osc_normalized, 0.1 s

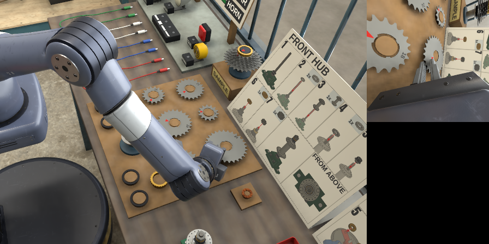R 563 -323 21, 64 47 -61, 49 36 79, 14. Base. Camera 213 -766 828, 30 56 -77, 92 -40 7

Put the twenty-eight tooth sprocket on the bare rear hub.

[0.001, -0.001, 0.010, 0.044, -0.073, -0.007, 0.75, 0.000, 0.000, 0.001]
